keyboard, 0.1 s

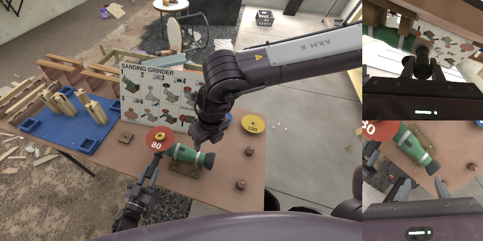R 79 472 259, 1 100 0, 85 -1 52, 52. L -116 637 229, 32 0 95, -91 27 31, 34. Base. Camera 722, 0 80 60, 100 0 0

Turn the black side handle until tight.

L> d1 f1 i4 j11 x10
